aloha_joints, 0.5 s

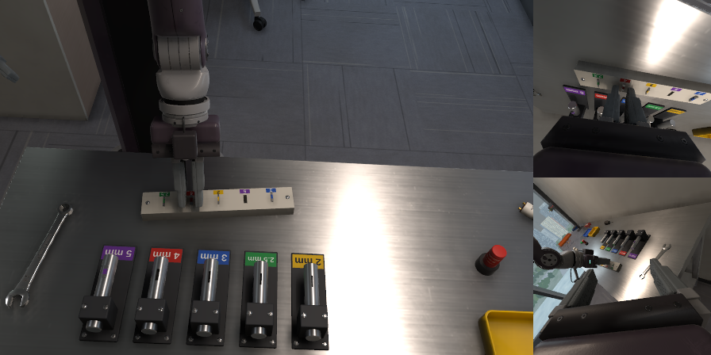R joints 20 2 84 96 -74 -68 -158, 358 -84 985, 53 76 -39, 65 -65 -38, 94. L joints -3 19 78 86 7 -33 1, 397 189 839, 50 5 -87, -10 100 0, 14. Torso joints 785. Camera 803 285 1443, -60 3 -80, -2 100 5
[-0.046, 0.324, 1.365, 1.502, 0.129, -0.573, 0.018, 0.15, 0.340, 0.028, 1.468, 1.683, -1.286, -1.183, -2.754, 1.00, 0.785]

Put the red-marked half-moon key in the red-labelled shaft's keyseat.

[-0.049, 0.320, 1.362, 1.506, 0.132, -0.568, 0.017, 0.00, 0.341, 0.029, 1.468, 1.682, -1.287, -1.183, -2.754, 1.00, 0.785]
